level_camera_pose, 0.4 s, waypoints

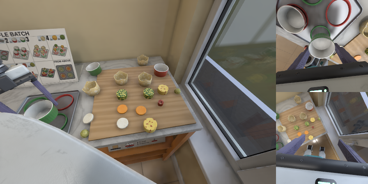R 163 -71 151, 14 94 31, 91 0 -42, 128. L -373 352 217, 23 96 -16, 57 0 82, 93. Head 25 48. Camera 465, 0 74 67, 100 0 0
R541482288514594531591500458128 L407588304523596484557500582093 E500500

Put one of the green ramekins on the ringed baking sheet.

L406592304522596484558501581083 E499500
